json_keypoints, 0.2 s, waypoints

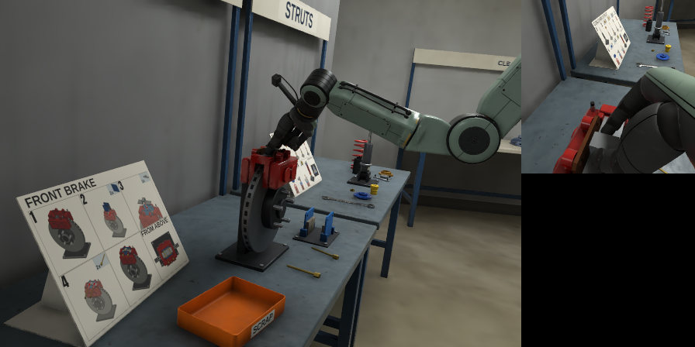R 734 189 1042, 53 21 -82, 37 -93 0, 7, tips 20 37 148, 21 74 150, 8 53 85, -14 49 76. Base. Camera -88 1060 1241, 69 -69 -22, -69 -71 9
{"arm": {"points": [670.3, 163.4, 1140.3, 729.5, 201.2, 1042.1, 739.3, 176.3, 1042.1], "thumb": [19.8, 37.4, 148.2], "index": [20.9, 73.8, 150.2], "middle": [8.3, 52.5, 84.7], "ring": [-13.6, 48.7, 75.5]}, "base": [0.0, 0.0, 0.000]}

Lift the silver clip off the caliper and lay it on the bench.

{"arm": {"points": [670.3, 163.5, 1143.2, 730.8, 198.1, 1045.0, 738.1, 179.5, 1045.0], "thumb": [19.9, 44.4, 146.4], "index": [22.0, 66.7, 147.9], "middle": [8.3, 52.5, 80.7], "ring": [-13.6, 48.7, 73.2]}, "base": [-0.3, 0.0, 0.000]}
